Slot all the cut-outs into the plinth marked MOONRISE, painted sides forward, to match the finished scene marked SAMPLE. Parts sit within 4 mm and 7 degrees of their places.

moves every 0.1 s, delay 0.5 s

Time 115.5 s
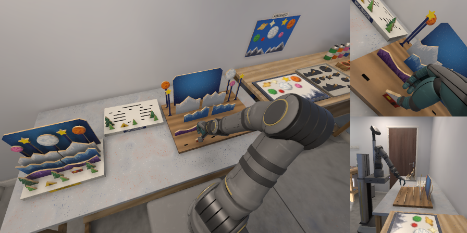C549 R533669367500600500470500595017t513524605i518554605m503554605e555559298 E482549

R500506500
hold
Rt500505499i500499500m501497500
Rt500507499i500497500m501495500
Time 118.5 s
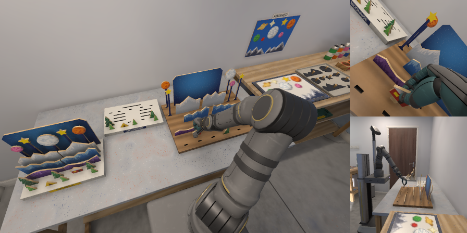C549 R527667374500600500470500595002t513532604i517547605m503546605e551559302 E482549

R440488517
R437494507501502500500
R436498501
R435504500501501501500
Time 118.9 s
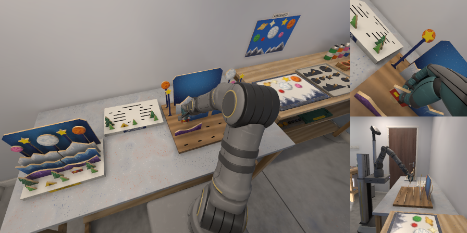C549 R510657388500600500471500596002t513532604i517547605m503546605e536558308 E482549

R436509502
R439517509500501500500e459527509
R444523516
R452528522
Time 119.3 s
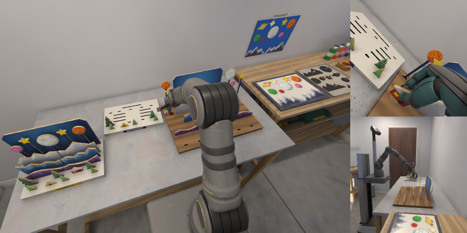C549 R489653395500600500474500596002t513532604i517547605m503546605e519559310 E482549

R461529524
R474526518
R487520511
R496511505
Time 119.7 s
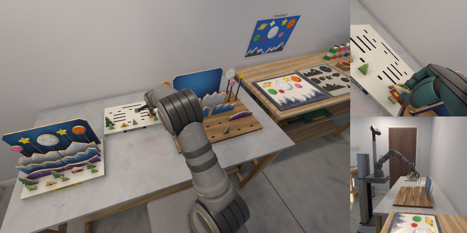C549 R465658397500600500475500597002t513532604i517547605m503546605e502566311 E482549

R500505502
hold
R501500500
hold
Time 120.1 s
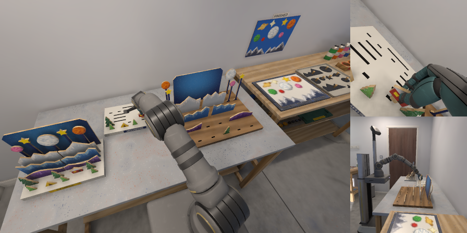C549 R452668404500600500475500597002t513532604i517547605m503546605e493581318 E482549

hold
Rt499506498i500497499m500496498
R501499500
hold
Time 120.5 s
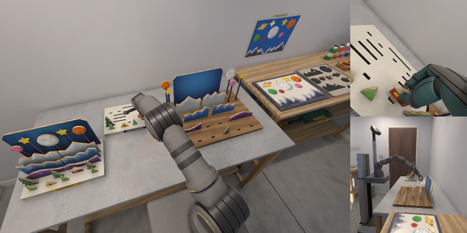C549 R451670405500600500475500597002t513532604i517547605m503546605e492585319 E482549

R502499500
hold
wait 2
R500500500500499500500
R500502500502495500500
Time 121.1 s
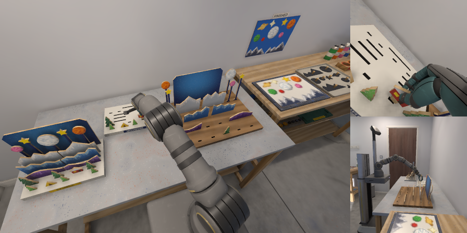C549 R451670405500600500475500597002t512531604i517547605m503546605e492584319 E482549

R500504500503491501500
R501505500502492501500
R500506500
R500506500
R500506500
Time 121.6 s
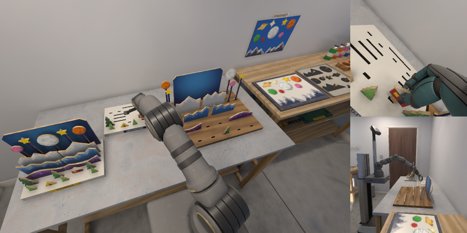C549 R451670405500600500474500597002t512531604i517547605m503546605e492584319 E482549

R501506500
R501506500
R501506500
R501504500
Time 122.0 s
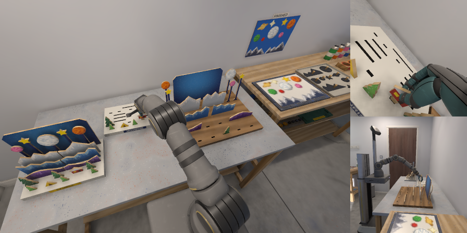C549 R451672405499600503466497594002t512531604i517547605m503546605e494584321 E482549

R501502500
hold
hold
Rt499505499
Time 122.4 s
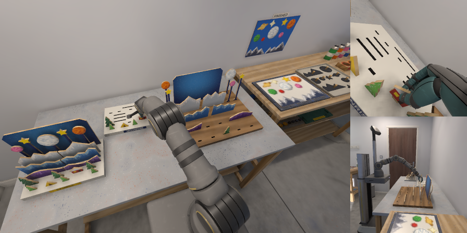C549 R451675405499600502466497594002t512531604i517547605m503546605e494586321 E482549

Rt500502499i500498499m500498499
Rt500500499i500501500m500501500
Rt500499500
Rt500499500i500502500m500502500
Rt500498500i500502500m500502500
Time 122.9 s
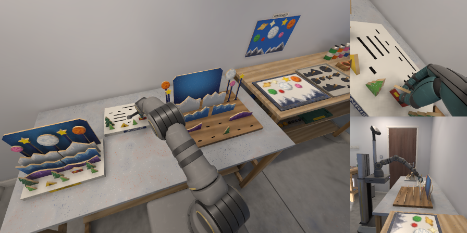C549 R451676405499600502466497594002t512531604i517547605m503546605e494587322 E482549

Rt500497500i500504500m500504500
Rt500496500i500505500m500506500
hold
hold
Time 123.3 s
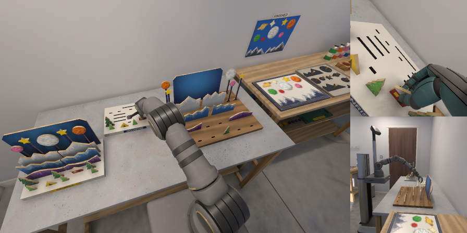C549 R451676405499600502466497594005t512530604i517548605m503547605e494587322 E482549

Rt501499500
R500493500m501501500
R500484500
R504477499t500499500
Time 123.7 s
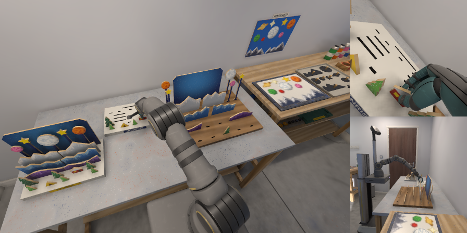C549 R451676405499600502466497594011t512527604i517551605m503551605e494587322 E482549

R511477497
R525476494
R539474491
R551473488
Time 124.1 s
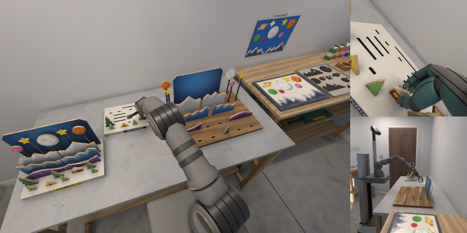C549 R451674405499600502466497594016t513525604i517554605m503554605e494586322 E482549

R557475487
R561479487499501499500
R562484488
R564490488
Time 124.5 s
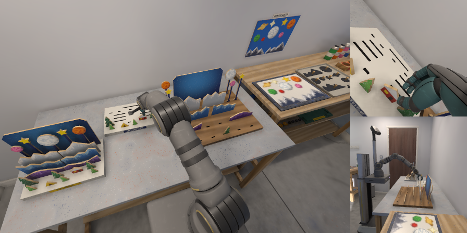C549 R457666403499600503466497594017t513525604i517554605m504554605e497579319 E482549

R564495489
R565500490499501500500
R564504491
R565507493499501500500
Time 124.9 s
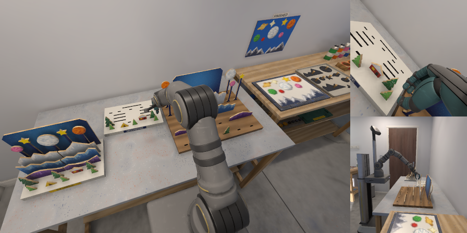C549 R477657398499600503467497594017t513525604i517554605m504554605e511566315 E482549

R565508494499501500500
R566507493499502500500
R565505489
R565504487
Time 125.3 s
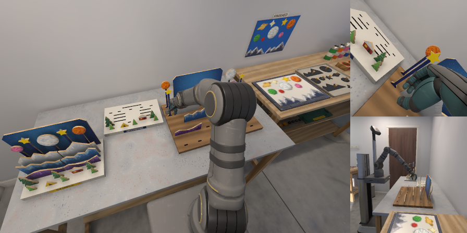C549 R501655394499600502467498595017t513525604i517554605m504554605e528560312 E482549

R564504485
R564504485
R564505485
R562506485
